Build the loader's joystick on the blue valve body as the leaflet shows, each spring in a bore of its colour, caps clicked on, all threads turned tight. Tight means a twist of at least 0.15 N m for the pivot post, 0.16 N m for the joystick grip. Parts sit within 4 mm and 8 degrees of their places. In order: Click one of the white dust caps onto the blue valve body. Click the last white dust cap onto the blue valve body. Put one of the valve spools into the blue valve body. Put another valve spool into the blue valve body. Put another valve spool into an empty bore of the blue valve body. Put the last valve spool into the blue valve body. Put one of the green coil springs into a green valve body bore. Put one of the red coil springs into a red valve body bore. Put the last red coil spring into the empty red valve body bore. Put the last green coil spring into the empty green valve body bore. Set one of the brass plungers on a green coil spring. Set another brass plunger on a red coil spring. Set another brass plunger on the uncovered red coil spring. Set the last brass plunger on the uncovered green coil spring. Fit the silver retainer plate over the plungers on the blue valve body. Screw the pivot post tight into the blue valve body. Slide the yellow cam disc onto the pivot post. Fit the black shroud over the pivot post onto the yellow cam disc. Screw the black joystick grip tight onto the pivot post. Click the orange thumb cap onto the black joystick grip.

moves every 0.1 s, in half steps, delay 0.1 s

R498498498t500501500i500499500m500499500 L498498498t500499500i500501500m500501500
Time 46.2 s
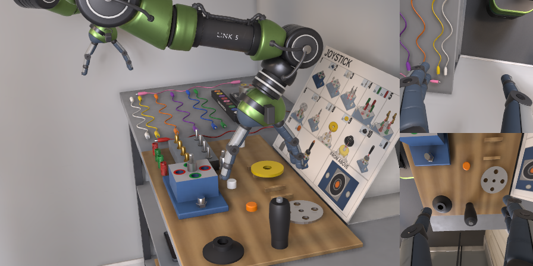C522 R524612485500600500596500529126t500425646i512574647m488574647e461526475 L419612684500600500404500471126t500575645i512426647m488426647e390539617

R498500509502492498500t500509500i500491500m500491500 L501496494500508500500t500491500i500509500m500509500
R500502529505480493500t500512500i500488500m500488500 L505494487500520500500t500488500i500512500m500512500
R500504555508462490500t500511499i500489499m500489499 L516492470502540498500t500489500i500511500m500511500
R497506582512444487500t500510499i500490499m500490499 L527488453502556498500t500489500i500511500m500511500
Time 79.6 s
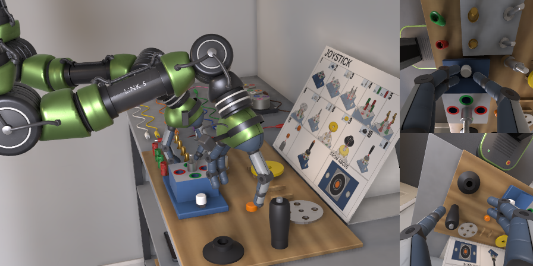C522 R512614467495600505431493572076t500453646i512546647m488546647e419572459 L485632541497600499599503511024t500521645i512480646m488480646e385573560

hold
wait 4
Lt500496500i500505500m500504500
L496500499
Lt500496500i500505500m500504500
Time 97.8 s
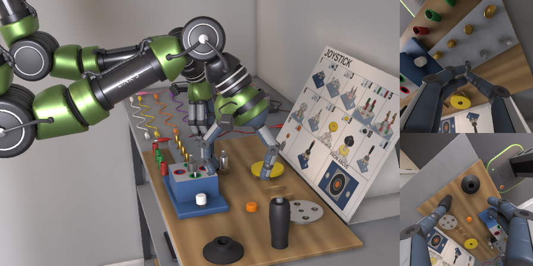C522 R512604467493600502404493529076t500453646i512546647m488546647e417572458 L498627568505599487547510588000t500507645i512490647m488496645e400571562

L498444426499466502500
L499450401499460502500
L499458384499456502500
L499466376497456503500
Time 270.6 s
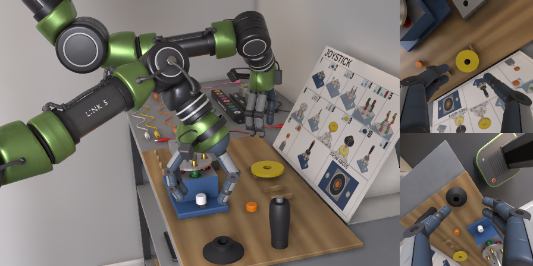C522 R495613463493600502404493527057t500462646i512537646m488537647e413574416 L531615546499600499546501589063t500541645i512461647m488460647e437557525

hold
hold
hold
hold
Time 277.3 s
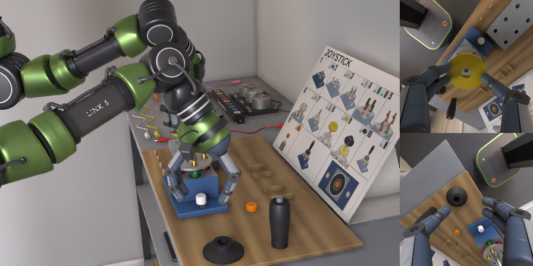C522 R496614463493600502404493527057t500462646i512537646m488537647e414574417 L489603523499600498566502575056t500536645i512463646m488463646e396573520

L496500499
hold
hold
hold
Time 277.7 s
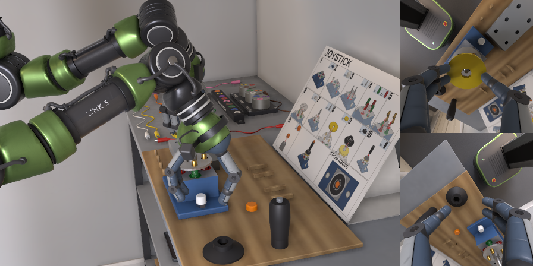C522 R496614463493600502404493527057t500462646i512537646m488537647e414574417 L489603523498600498566502575056t500536645i512463646m488463646e396573520

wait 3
L499500498501502498500
L499504498
L499508498
L499510498
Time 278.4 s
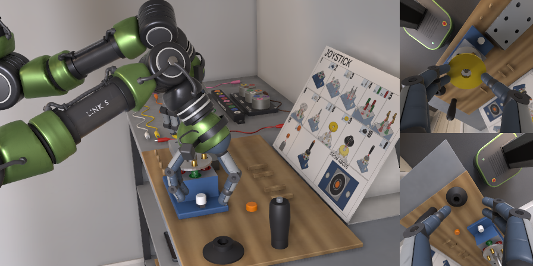C522 R496614463493600502404493527057t500462646i512537646m488537647e414574417 L489604523499600499567502574056t500536645i512463646m488463646e396573520

L499512498
L498512501
L498512501
L498512501
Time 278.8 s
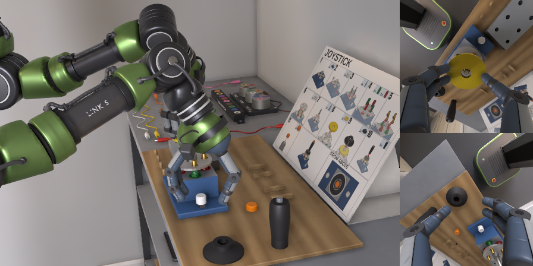C522 R496614463493600502404493527057t500462646i512537646m488537647e414574417 L489606523499600499567501574056t500536645i512463646m488463646e395573520

L498512499
L498512499
L498512499
L498512501
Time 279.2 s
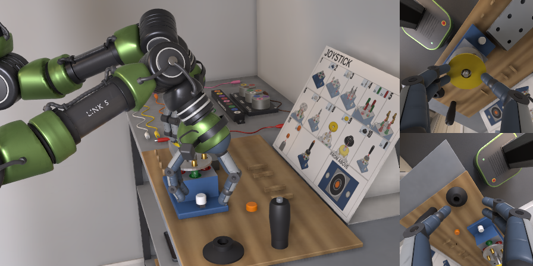C522 R496614463493600502404493527057t500462646i512537646m488537647e414574417 L489608523499600499567501574056t500536645i512463646m488463646e395573520

L498512501
L498512501
L498512501
L498512499
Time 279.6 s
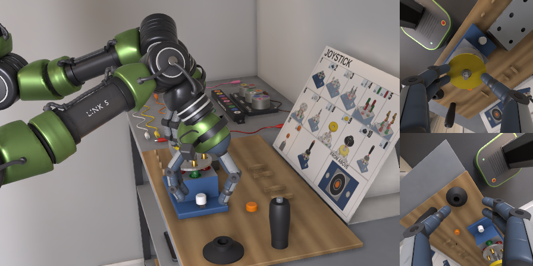C522 R496614463493600502404493527057t500462646i512537646m488537647e414574417 L489610523499600499567501574056t500536645i512463646m488463646e394573520

L498512499
L498512499
L498512501
L498512501
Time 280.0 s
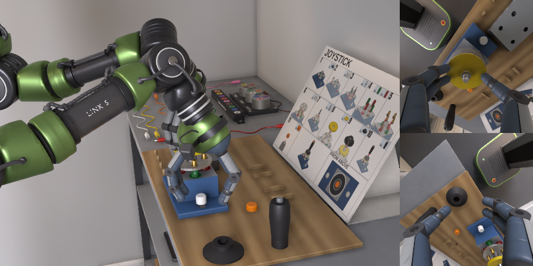C522 R496614463493600502404493527057t500462646i512537646m488537647e414574417 L489613523499600499567501574056t500536645i512463646m488463646e394573520

L498512501
L498512499
L498510499
L498506499
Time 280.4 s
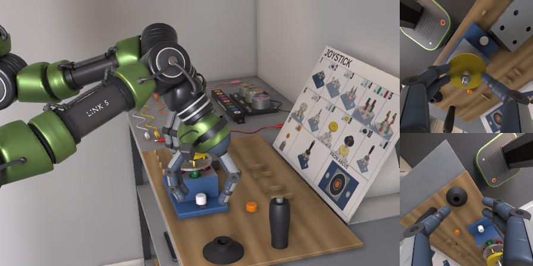C522 R496614463493600502404493527057t500462646i512537646m488537647e414574417 L489615523499600499567501574056t500536645i512463646m488463646e393573520

hold
L498500501
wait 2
R504514501 L498498499500498500500t500493499i500507499m500507499
R512532505499500498500 Lt500498500i500502500m500502500
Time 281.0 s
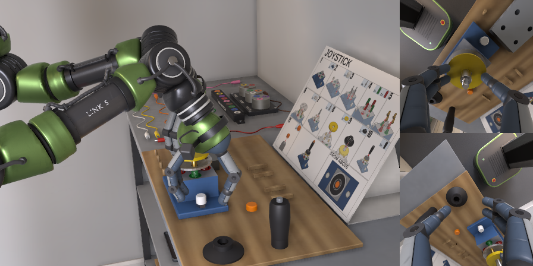C522 R496614463493600502404493527057t500462646i512537646m488537647e414574417 L489616523499600499567501574056t500536645i512463646m488463646e393573520

R523556508499498496500 Lt500505500i500497500m500497500
R530572510 Lt500507500i500495500m500495500
R530574510499498496500 Lt500508500m500494500
R528568511499498496500 L498498501t500504500m500497500
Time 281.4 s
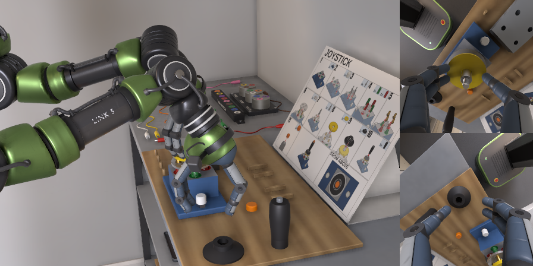C522 R499621464494600501404494526057t500462646i512537646m488537647e415574418 L489616523499600499566501575061t500539645i512461647m488461647e393573520

R519550509 L498496501
R512534505 L498492501
R504518501501500498500 L498484501
R502508499 L499480498499498498500
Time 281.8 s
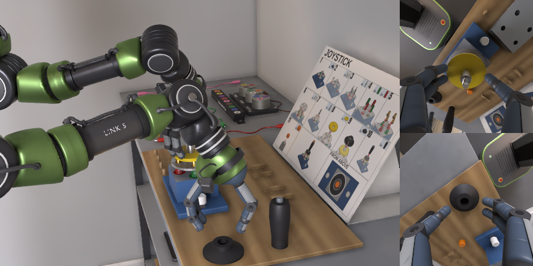C522 R503631466495600500403495525057t500462646i512537646m488537647e418573420 L489615523499600499566501575068t500543645i512458646m488458646e393573520

R500502500 L506476498492486492500
R500500500499500498500 L513478496481470484500
L525478499470450473500
L536480502459434466500
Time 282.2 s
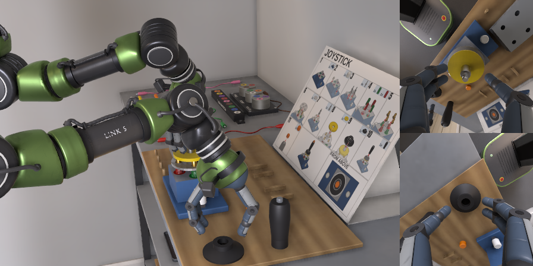C522 R504632466496600501403496525057t500462646i512537646m488537647e418573420 L490612523503600495561502579068t500543645i512458646m488458647e394573520

L544476510453422457500
L549472520448412454500
L550466532445408453500
L551462542445404453500
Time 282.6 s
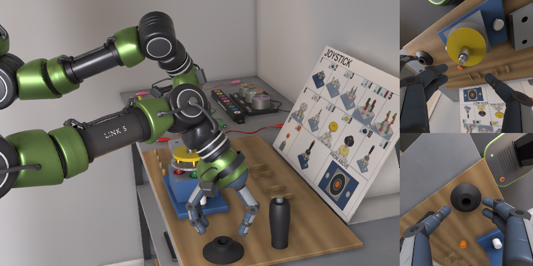C522 R504632466497600501403497525057t500462646i512537646m488537647e418573420 L498608524531592477526515595068t500543645i512458646m488458647e392573521

L547460556445404453500
L540458568445402453500
L531456581445402453500
L521454592446400455500
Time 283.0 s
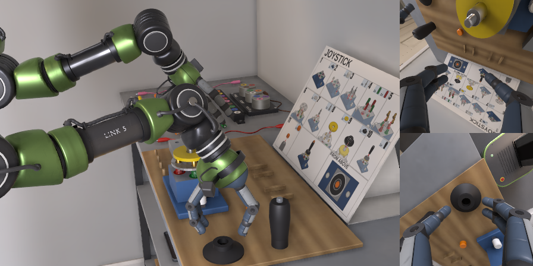C522 R504632466497600501403497525057t500462646i512537646m488537647e418573420 L507602532566571478482544588068t500543645i512458646m488458647e389574522

L509458601446400455500
L496462607446400457500
L483468611446400457500
L471472612446400457500
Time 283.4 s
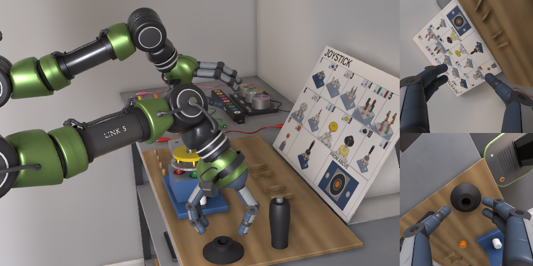C522 R504632466497600501403497525057t500462646i512537646m488537647e418573420 L510594549588548504457575550068t500543645i512458646m488458647e386574522

L457480614447400459500
L446486611447400459500
L432494606446400461500
L422502601446398461500
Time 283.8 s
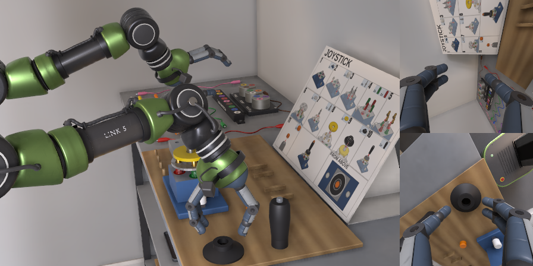C522 R504632466497600501403497525057t500462646i512537646m488537647e418573420 L505590568584534542463593499068t500543645i512458646m488458647e383574521

L413512591446398461500
L406520580446398461500
L400526565446400461500
L397532554444400462500
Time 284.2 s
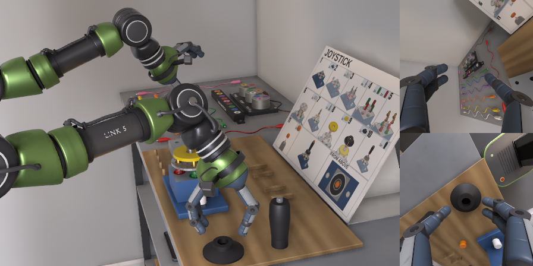C522 R504632466497600501403497525057t500462646i512537646m488537647e418573420 L491592585557537574498590457068t500543645i512458646m488458647e381574520

L396538537444400464500
L397542525444398464500
L401544511442398464500
L406546497442400464500
